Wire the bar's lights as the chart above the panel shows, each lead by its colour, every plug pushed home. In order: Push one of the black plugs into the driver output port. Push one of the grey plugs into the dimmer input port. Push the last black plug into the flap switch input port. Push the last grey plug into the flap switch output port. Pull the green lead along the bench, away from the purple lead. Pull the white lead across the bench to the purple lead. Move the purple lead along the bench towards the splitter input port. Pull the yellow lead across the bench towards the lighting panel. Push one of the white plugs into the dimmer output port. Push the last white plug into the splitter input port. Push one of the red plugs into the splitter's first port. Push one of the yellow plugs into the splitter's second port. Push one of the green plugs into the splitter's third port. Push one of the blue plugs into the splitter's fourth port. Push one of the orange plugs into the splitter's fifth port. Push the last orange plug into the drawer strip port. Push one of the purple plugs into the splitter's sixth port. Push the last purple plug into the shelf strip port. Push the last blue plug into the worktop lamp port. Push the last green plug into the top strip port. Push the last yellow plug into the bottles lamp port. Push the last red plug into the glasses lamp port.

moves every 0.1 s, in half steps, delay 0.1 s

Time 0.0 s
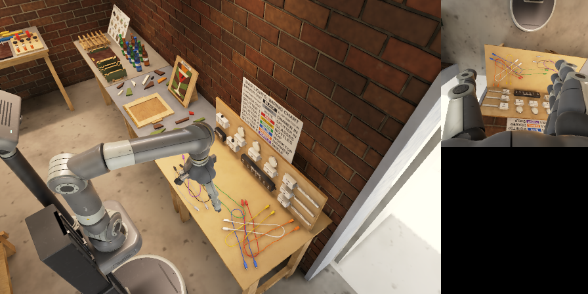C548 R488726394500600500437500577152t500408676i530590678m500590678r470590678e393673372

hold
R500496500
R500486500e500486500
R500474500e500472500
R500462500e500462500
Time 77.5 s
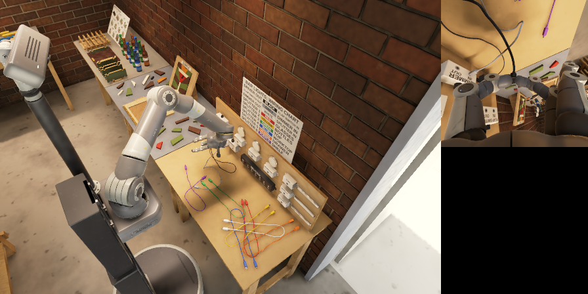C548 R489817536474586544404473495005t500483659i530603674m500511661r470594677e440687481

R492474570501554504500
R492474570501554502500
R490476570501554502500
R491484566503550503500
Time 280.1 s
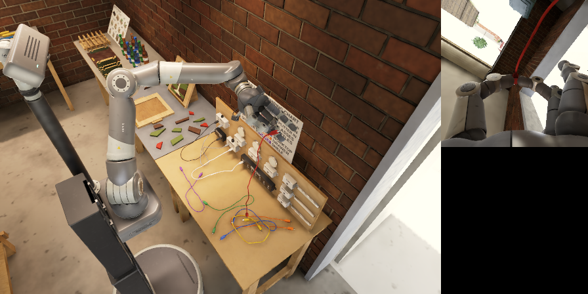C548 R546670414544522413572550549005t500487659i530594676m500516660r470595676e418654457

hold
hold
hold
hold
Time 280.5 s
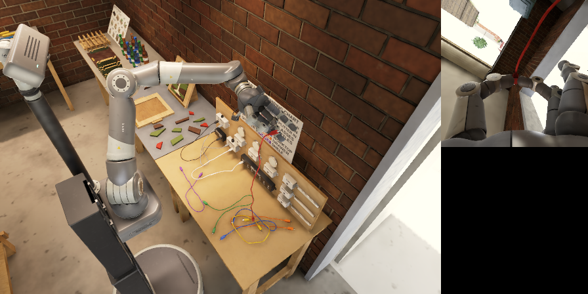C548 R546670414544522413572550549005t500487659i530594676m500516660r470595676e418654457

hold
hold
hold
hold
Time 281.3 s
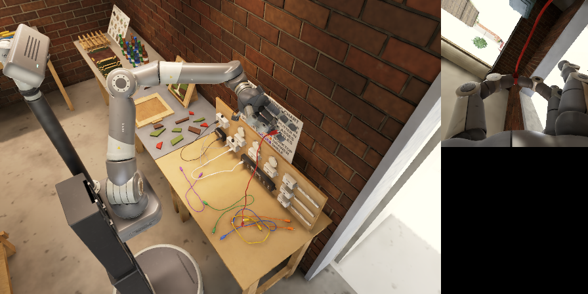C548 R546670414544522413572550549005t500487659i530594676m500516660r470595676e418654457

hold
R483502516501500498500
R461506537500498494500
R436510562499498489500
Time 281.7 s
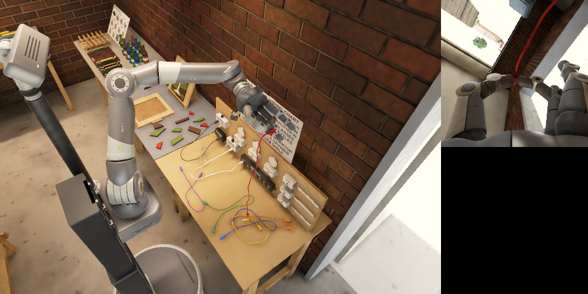C548 R542671418545521413572548549005t500487659i530594676m500516660r470595676e414654458

R418512578497500487500
R411514586497500487500
R411514588498500485500t500517487m500476486
R408514590498500485500e430536521
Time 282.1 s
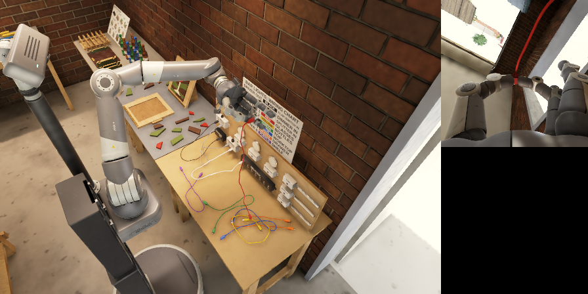C548 R524674436549515414576541550005t500487659i530595676m500516660r470595676e397659462

R408514590498502485500
R408514590498502485500
R410516590498502485500
R411516588498502485500m500474483
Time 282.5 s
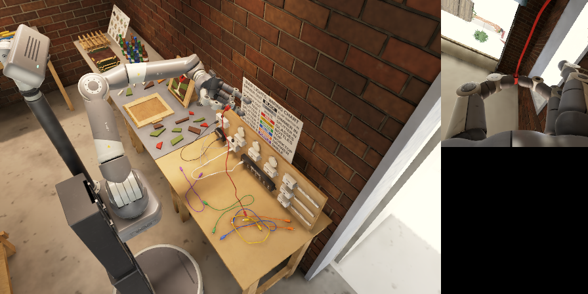C548 R504676456551508414580533550005t500489657i530595676m500517662r470595676e382669467

R409516588498502485500
R410516590498502485500t500513491m500472480
R412520591500502485500t500508498m500473479
R419534590504500486500t500507500m500474481
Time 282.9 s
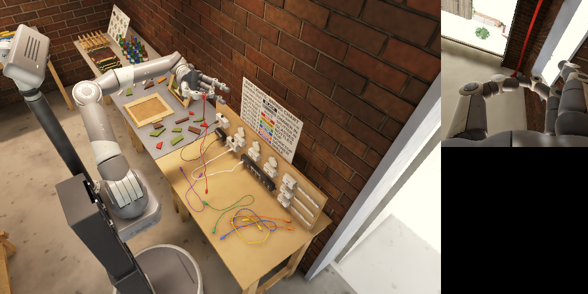C548 R484680475551501414583524550000t500496650i530595676m500514662r470595676e372682472

R429548591509498488500
R447570583521494491500t500509497m500474481
R471590571532488496500t500510496m500474481
R501604550540482504500
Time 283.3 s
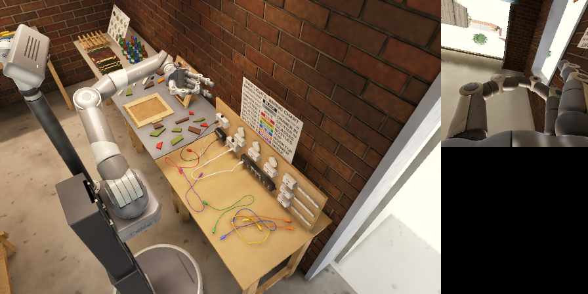C548 R472695494557509418581510557000t500495653i530595676m500513662r470595676e368691475

R517578523533486507500
R511534505517494505500
R504508501
Rt500508497i500493503m500477484r500495502
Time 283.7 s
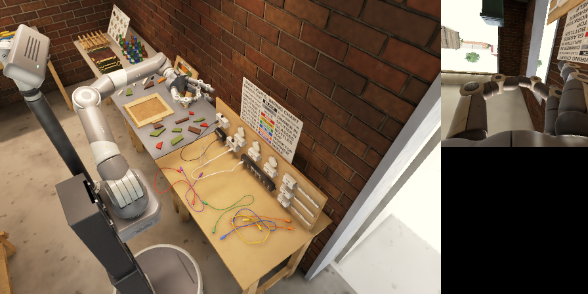C548 R474705497561522424577503563000t500496653i530595676m500513662r470595676e368688474

Rt500505499i500491503m500482488r500491503
Rt500501501i500491503m500488492r500491503
Rt500498503i500491503m500494495r500491503
Rt500497503i500503499m500496496r500503499
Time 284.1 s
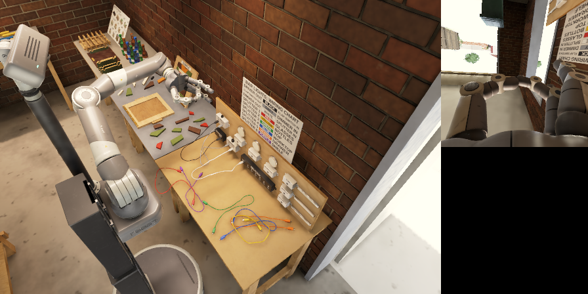C548 R474705497561523424577503564000t500495654i530584680m500513662r470585680e368687473

Rt500497503i500514495r500513495
Ri500519492r500519492
Ri500517492r500516492
Ri500511494m500497498r500511494
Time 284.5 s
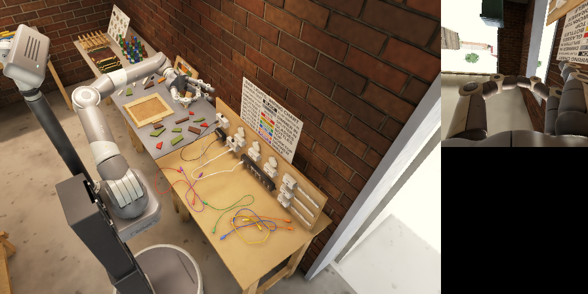C548 R474705497561523424577503564000t500493656i530601673m500512661r470602673e368687473

Ri500507496r500507496
Ri500505497r500505497
Rt500499501i500504498m500498498r500504498
Rt500493502i500507495m500502499r500507495
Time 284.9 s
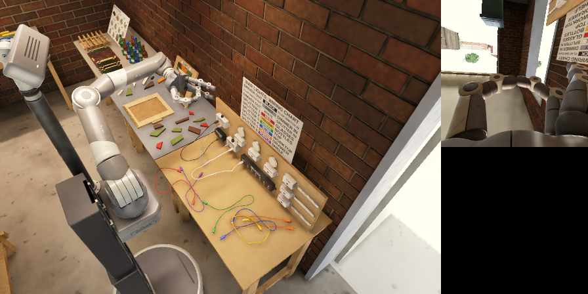C548 R474705497561523424577503564000t500492656i530610668m500512661r470609669e368687473

Rt500486503i500512491m500508500r500512491
Rt500484501i500513489m500510500r500513489
Rt500488501i500510492r500510492
Rt500494500
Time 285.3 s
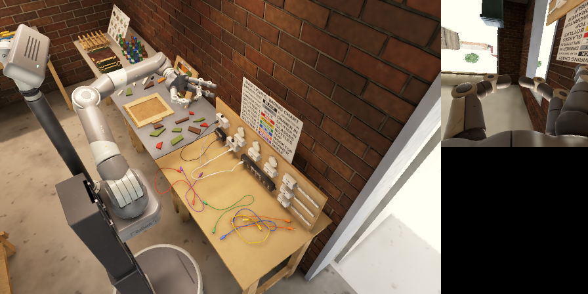C548 R474705497561523424577503564020t500478658i530623658m500521660r470623658e368687473

hold
hold
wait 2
R500508500498500501500
R500532500495498505500
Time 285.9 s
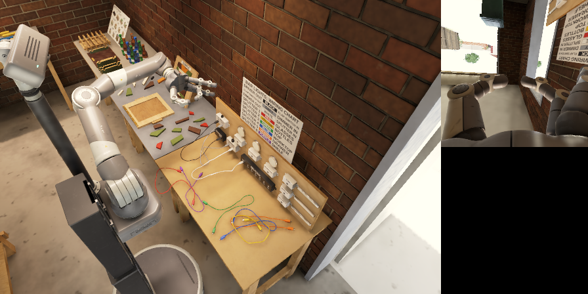C548 R474705497561523424577504564024t500475658i530625657m500522660r470625657e368688474

R499562502491496510500
R499592504487492517500
R499614502486492521500
R501622496491496520500
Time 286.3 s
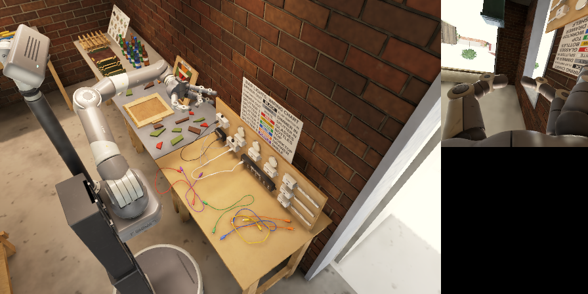C548 R474722498562523425574517566024t500475658i530625657m500522660r470625657e368692476

R503624488500502516500e510528519
R503622480511508513500e513526520
R504620470520516511500e518518517
R504616462529520508500e521510516
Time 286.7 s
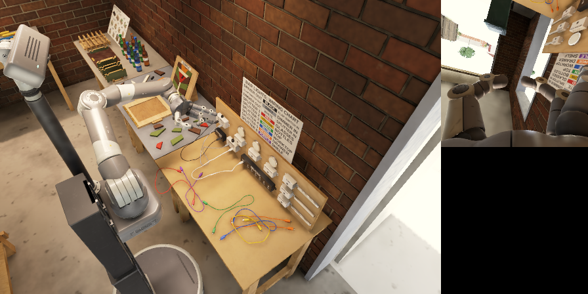C548 R474749494556530423574524563024t500475658i530625657m500522660r470625657e371698480

R505614456534524503500
R504612453537524499500
R506612454539524500500
R504614453540522498500e505510505
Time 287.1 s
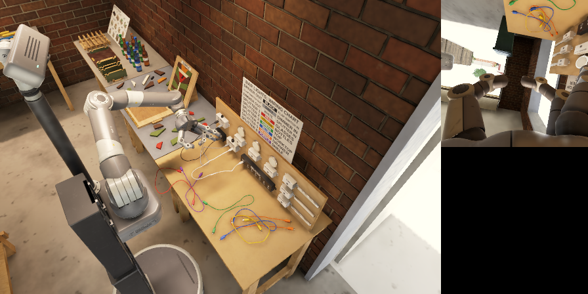C548 R475775484542549424584510553024t500475658i530625657m500522660r470625657e375700483

R504614452538520496500e498518506
R502612451539520494500e498518506
R502612453539520494500e498518506
R502614451537518491500
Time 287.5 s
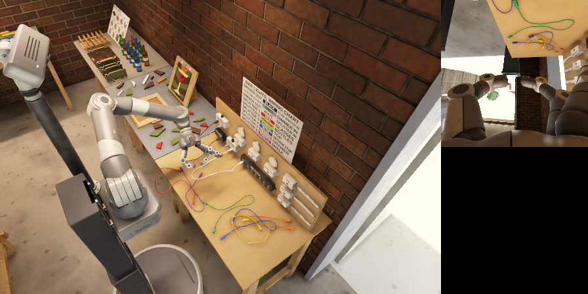C548 R475801474532568434592494538024t500475658i530625657m500522660r470625657e375706485

R502614453536516491500
R496610462533518492500
R489604472528524495500
R481598485522528502500e540530521
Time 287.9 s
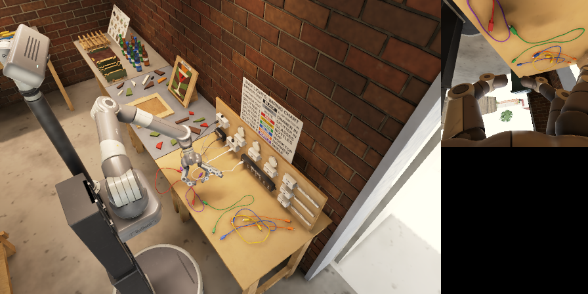C548 R475827465527580447596480520024t500475658i530625657m500522660r470625657e379713489

R476590496517532506500e546532522
R471578507513534512500e560526522
R470564511511534515500e559518519
R477548510509528513500
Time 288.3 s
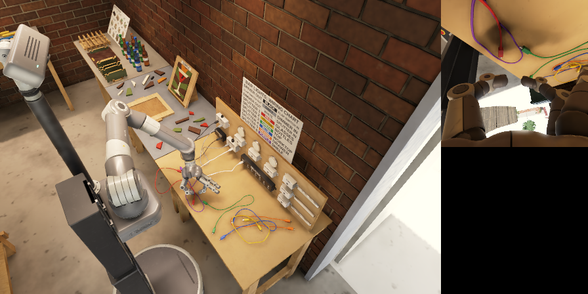C548 R469846465510586451599485494024t500475658i530625657m500522660r470625657e390721493

R483534508508518508500
hold
R498504499
hold
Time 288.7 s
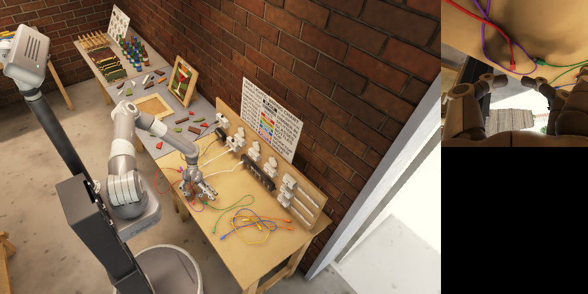C548 R466852466500589454598490482024t500475658i530625657m500522660r470625657e395722494

hold
hold
R500514494500496500500
R499530487500492500500
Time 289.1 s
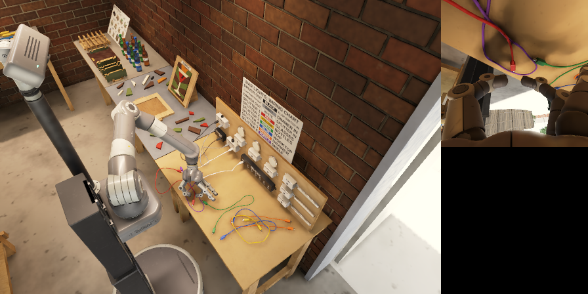C548 R466853466501589454598490483024t500475658i530625657m500522660r470625657e395722494

R499536489500492500500
R500534494
R499530496500498500500
R499524498
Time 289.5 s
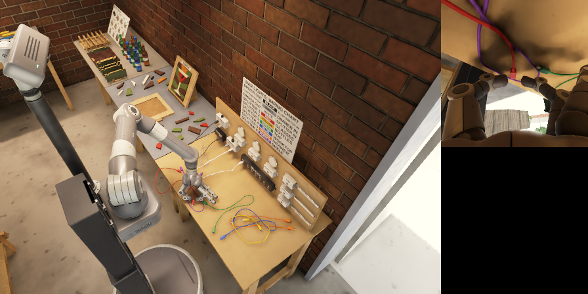C548 R466861464503588453599490487024t500475658i530625657m500522660r470625657e396728495

R500512500
hold
R500500500
Rt500505500m500496500
Rt500506500m500495500
